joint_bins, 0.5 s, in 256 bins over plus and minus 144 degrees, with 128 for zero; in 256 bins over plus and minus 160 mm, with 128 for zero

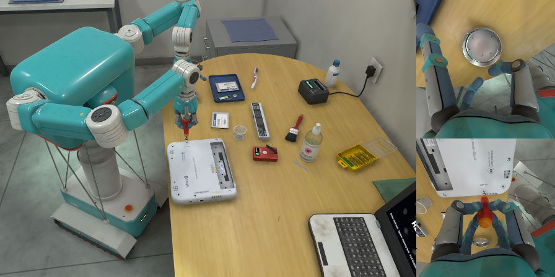R joints 106 24 -66 75 99 -99 -91, 476 16 880, -3 1 -100, -97 23 3, 17, tips 0 -16 122, 14 0 122, 0 15 122, -16 0 122. L joints 88 91 -63 142 -72 87 17, 313 288 837, 0 0 -100, 58 -82 0, 17, tips 0 15 111, 93 0 111, 0 -15 112, -96 0 108. Torso joints 250. Base. Camera 921 -764 1674, -30 65 -69, 90 44 3

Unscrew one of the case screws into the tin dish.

129 129 126 129 129 131 183 4 128 130 126 126 127 124 128 128 127 130 127 125 128 128 128 128 128 128 128 33 128 128 128 128 128 128 128 128 128 128 128 128 129 128 128 128
